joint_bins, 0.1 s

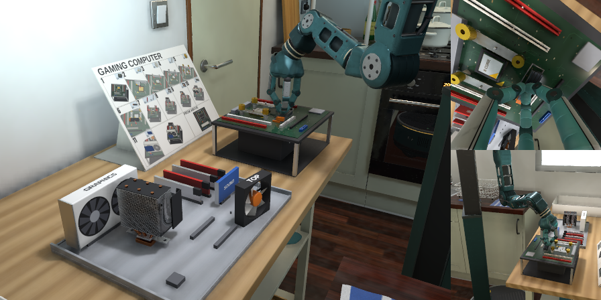R joints 68 2 106 23 -74 146, 260 -320 137, 3 0 -100, -83 55 -2, 0, tips 0 -8 153, 5 3 153, -7 4 153. Torso joints 824. Base. Camera 434 757 488, -1 -91 -41, -100 1 0

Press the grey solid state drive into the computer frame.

128 128 128 128 128 128 0 128 128 128 128 128 128 127 129 129 128 128 128 128
